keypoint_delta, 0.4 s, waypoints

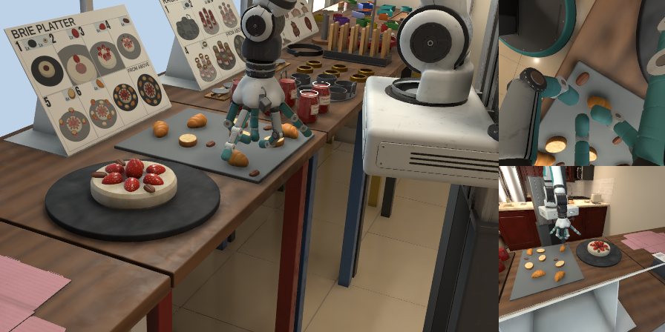R 36 477 1203, 0 100 0, -66 0 75, 22, tips 0 -19 132, 113 -37 129, 11 15 132, -11 16 132, -113 -37 129. Camera 1413, 2 40 92, 100 -4 0

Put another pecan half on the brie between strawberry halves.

R500569499505500498496500503t500497500i501500500m502502500r498502500l501501500
